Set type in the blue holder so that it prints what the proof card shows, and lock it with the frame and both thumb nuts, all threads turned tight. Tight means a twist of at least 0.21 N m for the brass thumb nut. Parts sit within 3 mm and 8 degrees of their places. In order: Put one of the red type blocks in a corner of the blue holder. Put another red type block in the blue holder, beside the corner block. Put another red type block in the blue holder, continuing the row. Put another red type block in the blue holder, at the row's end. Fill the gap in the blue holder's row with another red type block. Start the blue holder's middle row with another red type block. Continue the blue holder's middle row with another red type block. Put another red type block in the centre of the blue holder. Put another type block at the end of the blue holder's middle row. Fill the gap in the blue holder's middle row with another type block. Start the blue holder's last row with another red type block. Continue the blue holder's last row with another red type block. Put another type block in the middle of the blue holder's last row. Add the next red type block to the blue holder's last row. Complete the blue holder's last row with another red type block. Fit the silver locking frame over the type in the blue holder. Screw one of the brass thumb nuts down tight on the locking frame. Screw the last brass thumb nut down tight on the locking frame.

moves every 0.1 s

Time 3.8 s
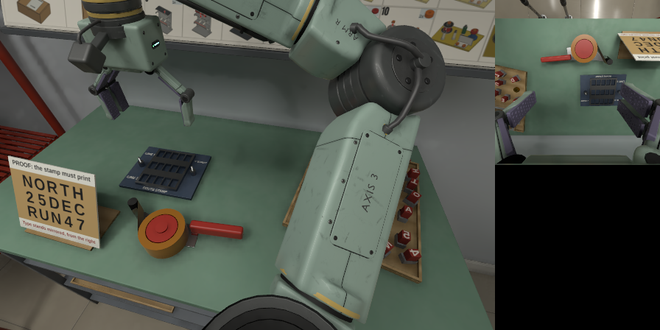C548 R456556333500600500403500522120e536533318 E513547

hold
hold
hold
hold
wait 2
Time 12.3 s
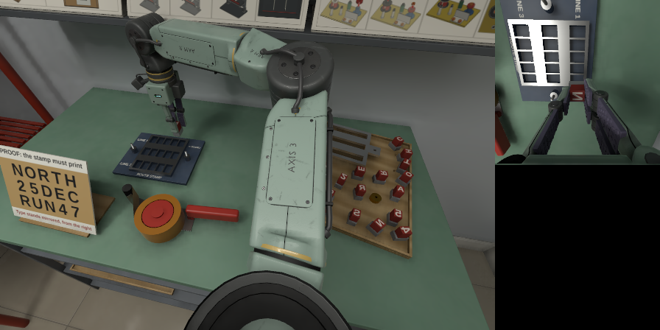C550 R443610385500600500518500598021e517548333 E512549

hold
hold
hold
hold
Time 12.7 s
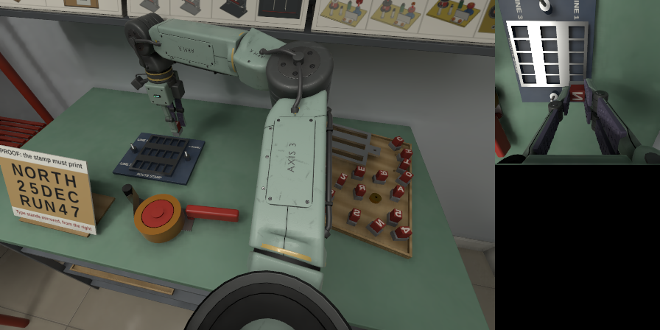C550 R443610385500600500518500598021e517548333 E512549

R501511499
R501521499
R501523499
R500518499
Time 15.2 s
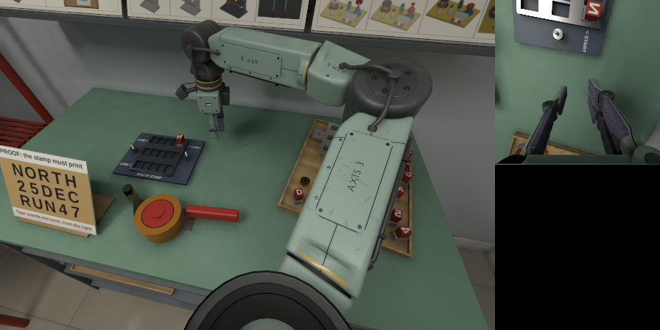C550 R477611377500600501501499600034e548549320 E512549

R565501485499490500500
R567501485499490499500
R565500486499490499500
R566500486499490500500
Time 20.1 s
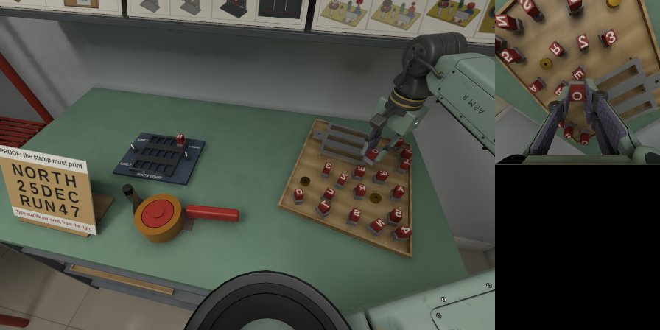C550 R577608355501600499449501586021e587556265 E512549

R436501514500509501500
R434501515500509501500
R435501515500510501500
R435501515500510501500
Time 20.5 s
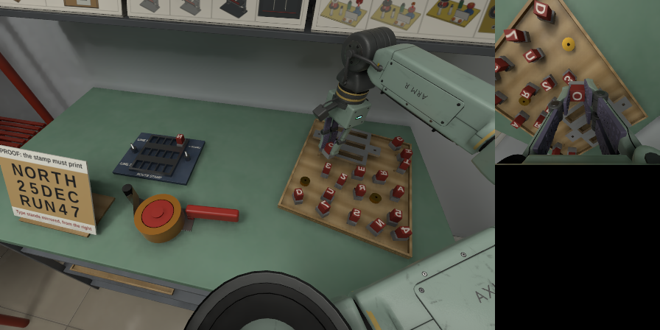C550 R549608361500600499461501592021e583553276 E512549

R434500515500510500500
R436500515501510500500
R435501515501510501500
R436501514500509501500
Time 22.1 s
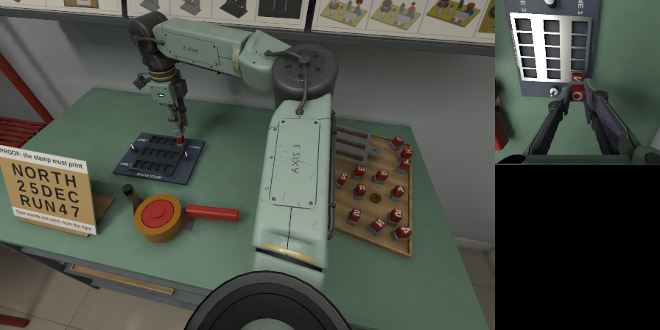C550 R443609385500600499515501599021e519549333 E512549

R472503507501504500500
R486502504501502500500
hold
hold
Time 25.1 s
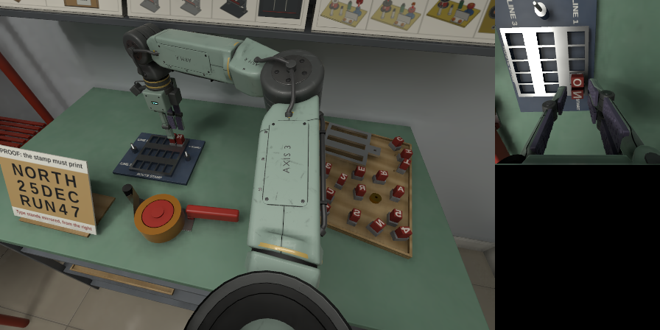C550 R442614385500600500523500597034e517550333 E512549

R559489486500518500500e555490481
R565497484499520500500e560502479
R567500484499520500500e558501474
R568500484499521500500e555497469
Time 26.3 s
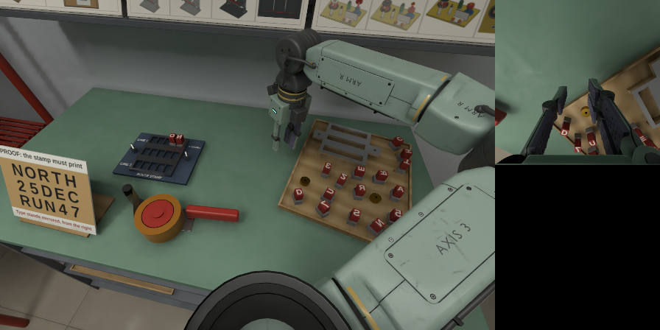C550 R525611365500600500590500545034e576549290 E512549

R567500484500520500500
R567500484500520499500
R566500485499520499500
R567500485499520500500
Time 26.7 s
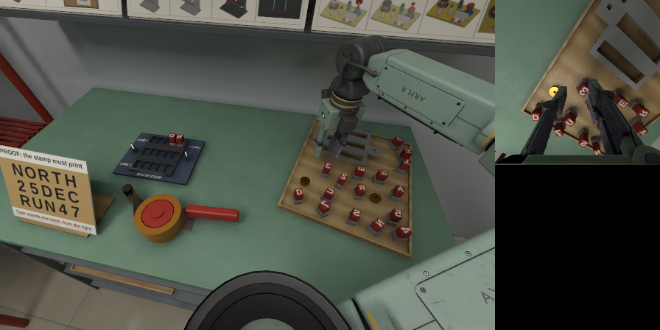C550 R553611358500600500599500516034e583549273 E512549

R568500484500521500500
R563501484500519499500
R559502485500518499500
R548505489500515499500
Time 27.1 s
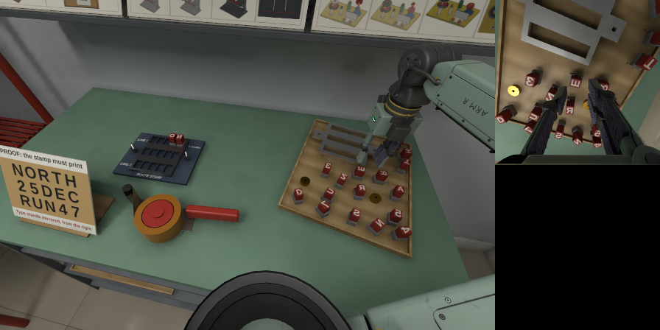C550 R580611352499600500599501488034e586550261 E512549

R535508492500511499500
R521508495500506499500
hold
hold
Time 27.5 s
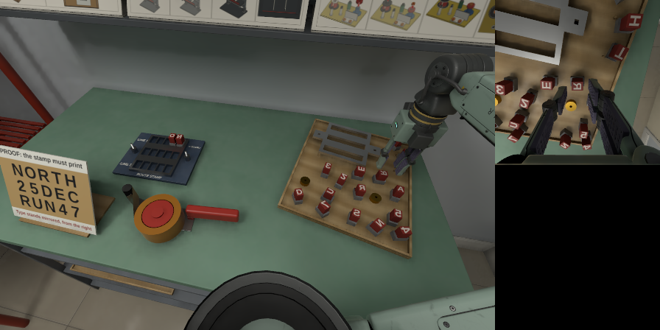C550 R591614349500600500597500477034e587552259 E512549

R499500501
hold
R500505500
R500513500500499500500
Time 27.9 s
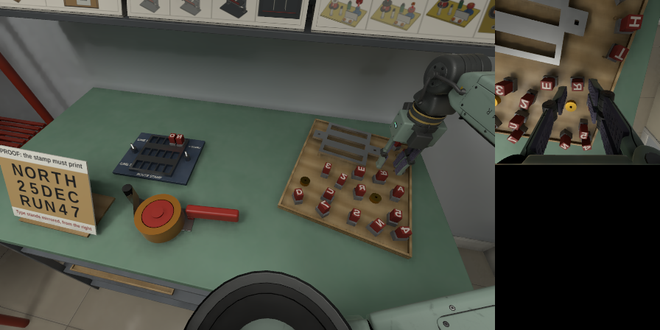C550 R591614349500600500597500478034e587552259 E512549

R500519500
R500520500
R500516499
R500511500
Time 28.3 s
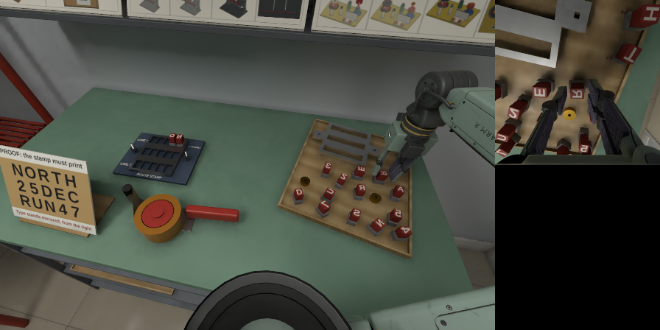C550 R591622349500600500598500478034e588555259 E512549

R499506500
R499503500
hold
hold
R500500500500500500483
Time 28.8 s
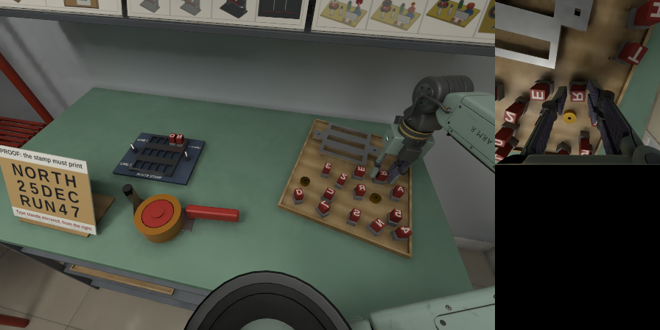C550 R590624349500600500598500478034e588556259 E512549

hold
hold
hold
hold
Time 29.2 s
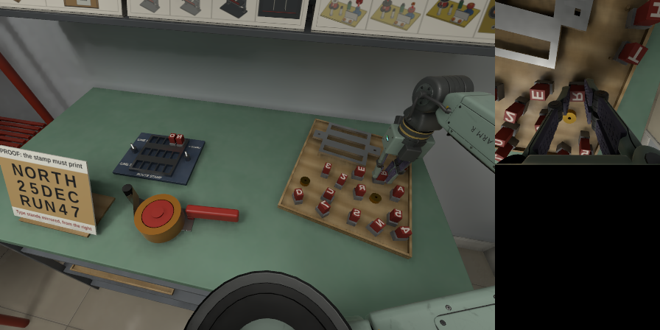C550 R590624349500600500598500478021e588556259 E512549

hold
R500498500500500500494
R500489500
R499477500
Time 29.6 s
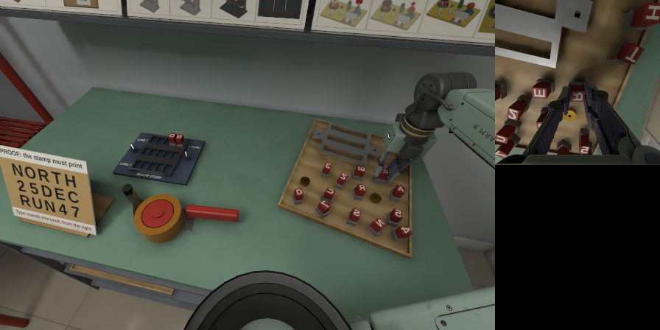C550 R590621349500600500598500478021e588555259 E512549

R494465501500498500500
R486461504499495500500
R465472509499490500500
R446488514499484500500
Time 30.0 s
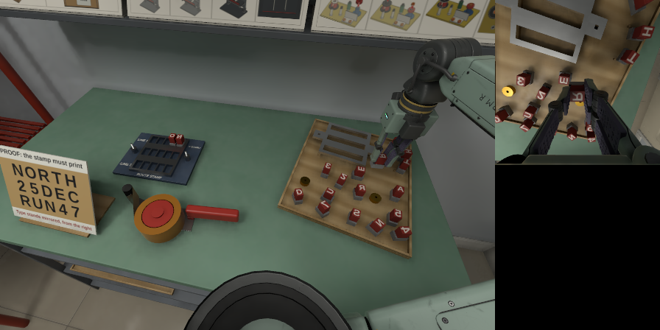C550 R580608352500600500599500489021e585548261 E512549

R435497516500481500500
R433500516500481501500
R435501515500481501500
R435501516500481501500
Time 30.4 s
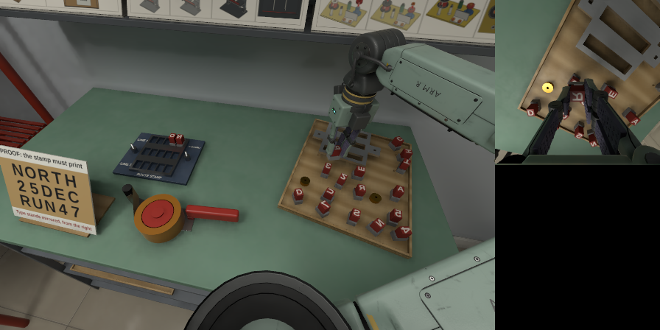C550 R552607358501600500598499517021e582547272 E512549

R435501516500481501500
R434501516500481501500
R434501516500481500500
R434501516500481500500
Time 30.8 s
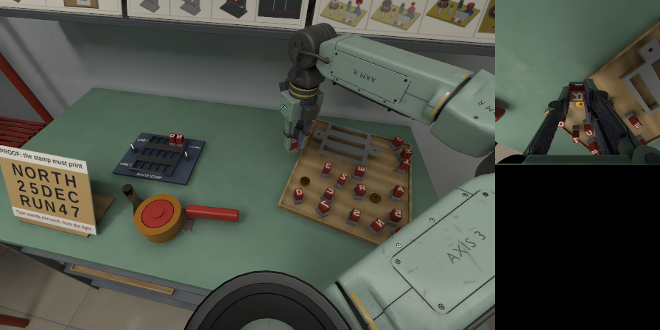C550 R524608365501600499590500544021e576546288 E512549

R434501516500481501500
R435501516501481501500
R434501516501481501500
R434501516500481500500
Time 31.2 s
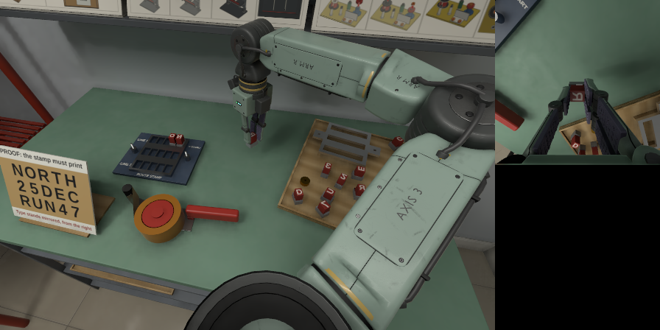C550 R497608372500600499574500567021e563547307 E512549

R434500516500481500500
R434500516501481501500
R435501516501481501500
R435501516501481501500
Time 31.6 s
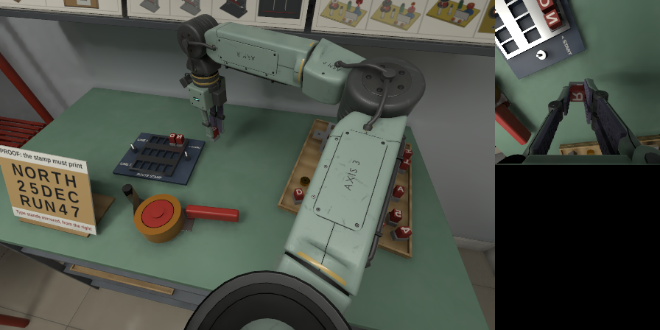C550 R469609379500600499553501585021e544549323 E512549

R434501516501481500500
R436501516501482500500
R440501515501483501500
R446501514501484501500
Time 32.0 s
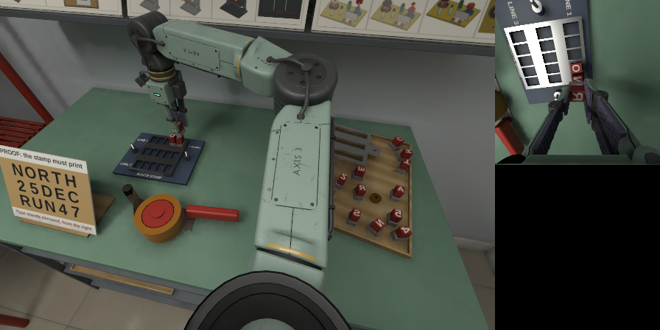C550 R442609385500600499529501596021e519553334 E512549

R458502511501488500500
R471502508501492500500
R486501505501496501500
hold
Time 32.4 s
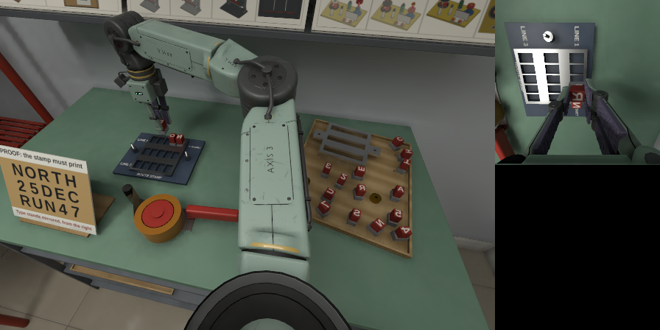C550 R431610387500600500518500598021e505555336 E512549

hold
hold
R500511500
R500520500
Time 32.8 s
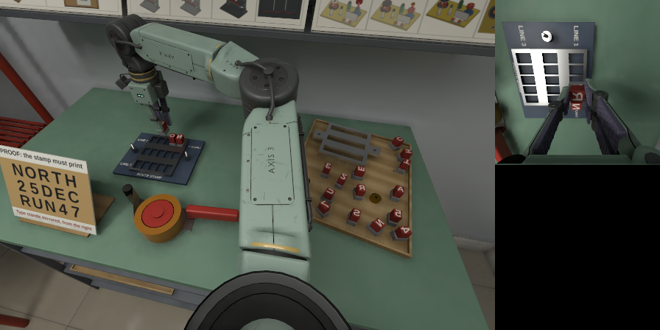C550 R431613388500600500519500598021e506556336 E512549

R500521500
R500514499
R500509499
R501507499
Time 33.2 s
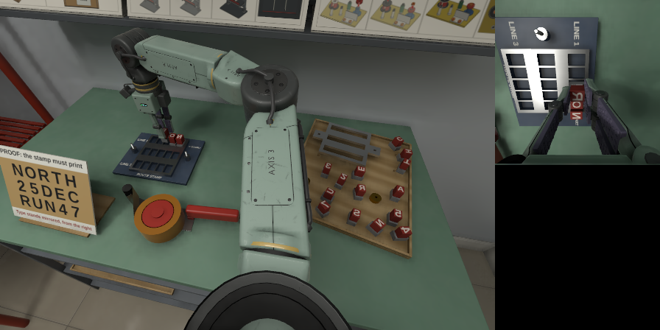C550 R431618387500600500519500598021e507559337 E512549

R501506499
R500506499
R499507499
R499508500
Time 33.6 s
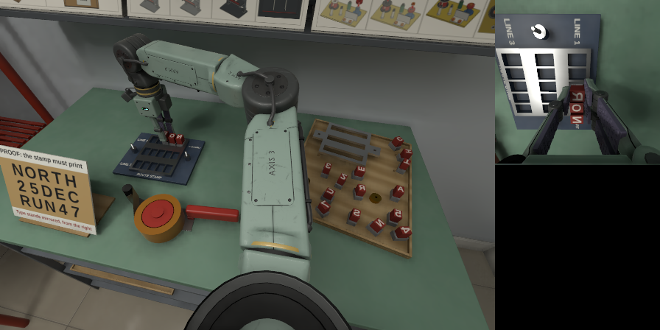C550 R431621387500600500519500598021e507560337 E512549

R500506500
hold
hold
R500500500500500500513
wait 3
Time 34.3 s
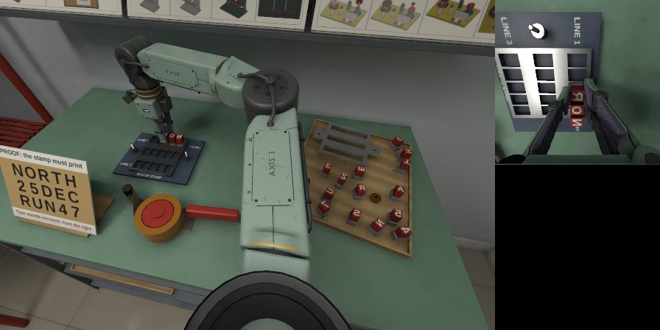C550 R431622387500600500519500598021e507561337 E512549

hold
hold
hold
hold
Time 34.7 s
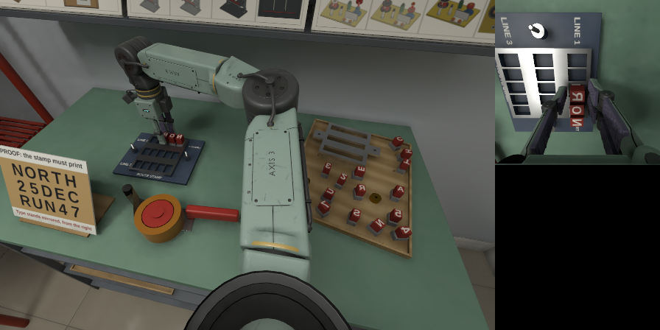C550 R431622387500600500519500598034e507561337 E512549

hold
hold
R500494500
R500483500
R502471495
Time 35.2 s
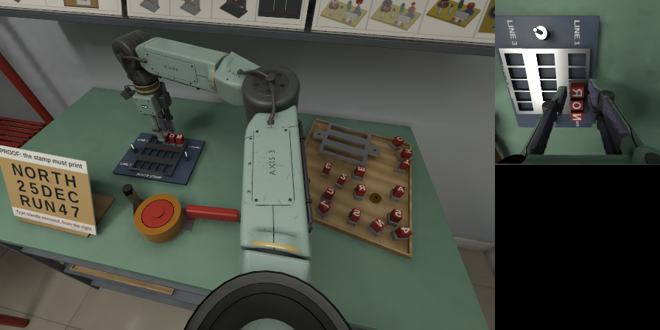C550 R431618387500600500519500598034e507559337 E512549

R505464486
R515469473500501500500
R528482459500503501500
R544495459500506503500
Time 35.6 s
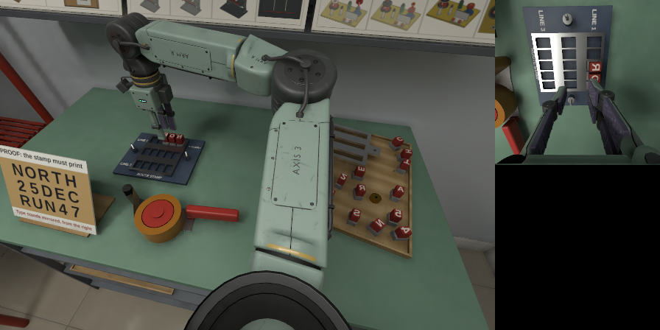C550 R440607374498600501521499598034e518551333 E512549

R557500473501511505500
R566500487501515506500
R571500495501518507500e569507465
R570501499501518507500
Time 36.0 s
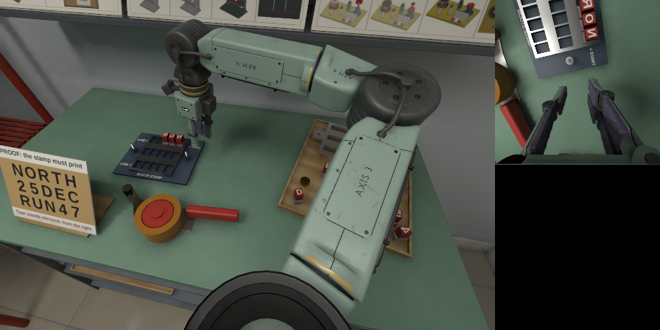C550 R467607368490599506542499591034e548551321 E512549

R570502501502518507500
R571501500503518506500
R569500500504517506500
R568500500504517506500
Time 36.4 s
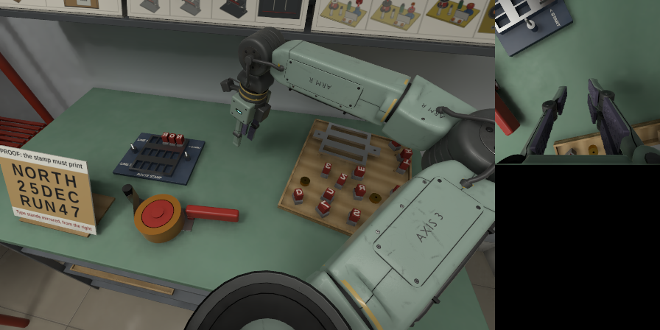C550 R497607369482597515564500577034e571555301 E512549

R568501500505518505500
R569500500505518505500
R568500499505517505500
R568501500506517504500
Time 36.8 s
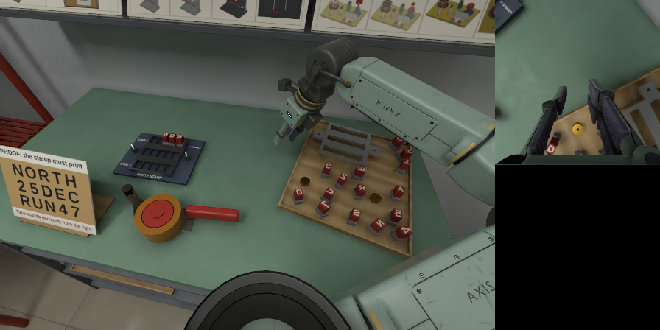C550 R526607368480594527582501558034e584560278 E512549

R569501500507518503500
R568500499507518503500
R567500499507517503500
R569501500507518502500
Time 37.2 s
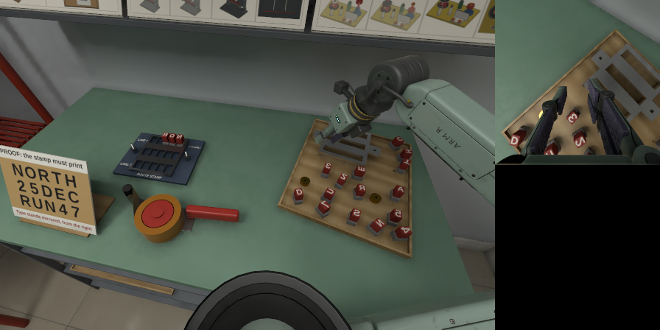C550 R555607368484590541594500535034e590566259 E512549

R567501500507518502500
R566501500507518501500
R568501500508518501500
R566500500508517500500
